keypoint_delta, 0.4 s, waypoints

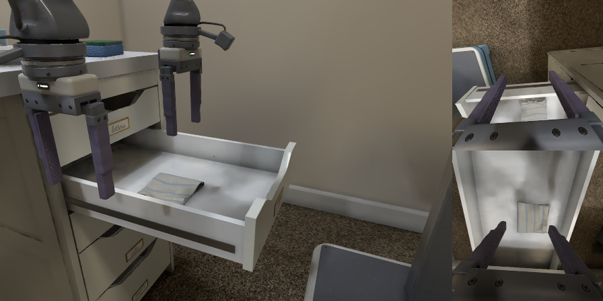R -78 168 541, 0 100 0, -39 0 -92, 80. L -190 188 337, 0 100 0, -93 0 38, 80. Camera 797, 1 39 92, 100 -2 0

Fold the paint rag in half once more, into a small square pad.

R502494502501500500501500500 L500500500496500502504500498
